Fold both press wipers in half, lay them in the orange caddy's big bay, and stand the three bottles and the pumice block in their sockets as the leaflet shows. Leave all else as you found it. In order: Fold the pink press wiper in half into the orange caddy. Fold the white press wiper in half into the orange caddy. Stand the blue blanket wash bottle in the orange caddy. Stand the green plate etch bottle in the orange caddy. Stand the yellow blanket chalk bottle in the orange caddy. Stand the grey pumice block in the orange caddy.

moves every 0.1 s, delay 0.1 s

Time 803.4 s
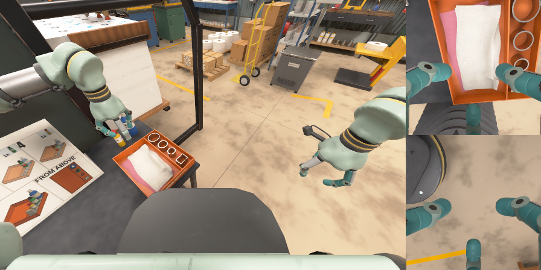C548 R585597298501600501600499509055t500465646i531518646m469518646e640540252 L423590334501600500526500597055t500535647i531483647m469482647e372540289 E500548

B504495460
B504496469
B503497479
B501498489
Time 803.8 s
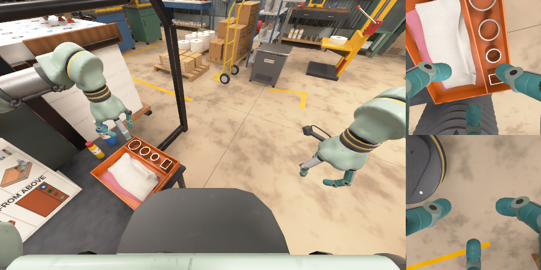C548 R585597298501600501600499509055t500465646i531518646m469518646e640540253 L423590334501600500526500597055t500535647i531483647m469482647e371540287 E500548

hold
hold
hold
hold
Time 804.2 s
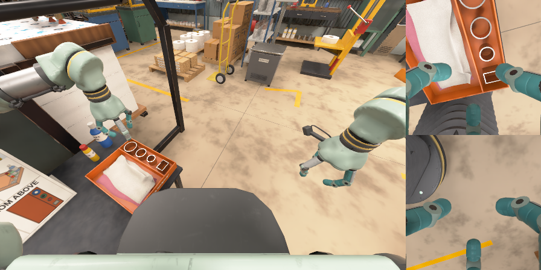C548 R585597298501600501600499509055t500465646i531518646m469518646e640540254 L423590334501600500526499597055t500535647i531483647m469482647e370540287 E500548

hold
hold
hold
hold
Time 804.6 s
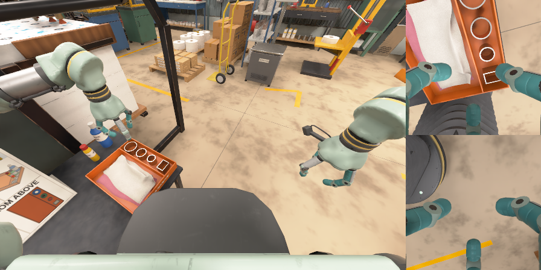C548 R585597298501600500600499509055t500465646i531518646m469518646e640540254 L423590334501600500526500597055t500535647i531483647m469482647e370540286 E500548

E507500
E529500
E561500
E596500
E624500
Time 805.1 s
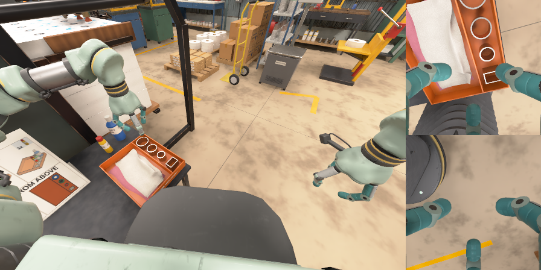C548 R597597279501600500599499489055t500465646i531518646m469518646e642540225 L445590346501600500544500590055t500535647i531483647m469482647e385540311 E512548

E641500
E643500
E632500
E607500
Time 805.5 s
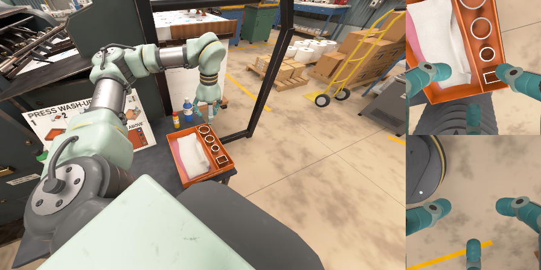C548 R609597215501600499577499436055t500465646i531518646m469518646e616540145 L520590355501600500587499550055t500535647i531483647m469482647e450540359 E545548

E572500
hold
hold
hold
